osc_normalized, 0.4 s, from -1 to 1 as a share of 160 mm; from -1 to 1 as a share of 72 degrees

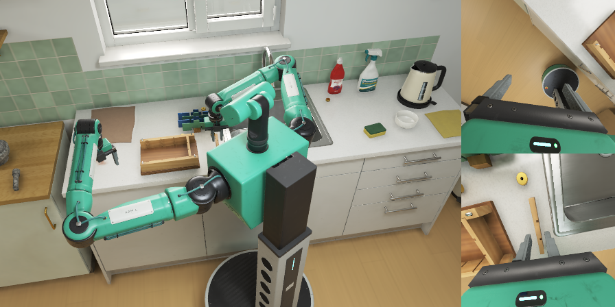R 472 -121 87, -1 0 -100, -52 -85 1, 28. L 465 444 256, 0 0 -100, 0 -100 0, 110. Base. Camera -728 727 1408, 57 -44 -70, -63 -78 -2

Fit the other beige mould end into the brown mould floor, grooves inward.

[0.006, -0.004, -0.053, 0.000, 0.000, 0.000, 0.49, -0.002, 0.001, 0.001, 0.000, 0.000, 0.000, -1.00, 0.000, 0.000, 0.000]
